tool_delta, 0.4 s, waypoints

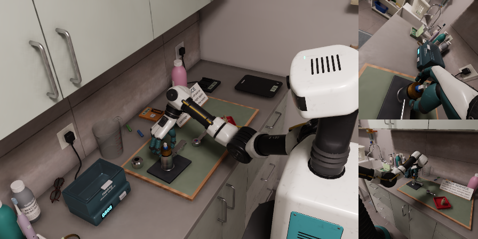R -119 903 1054, 0 100 -1, -79 -1 -61, 51, tips 15 14 124, 24 80 126, 6 79 125, -10 41 66, -21 39 59. Base. Camera 1022, -4 59 81, 100 7 0

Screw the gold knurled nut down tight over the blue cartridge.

R501501499500500486486t500507500i500492500m500492500r500500500l500500499 B500500500
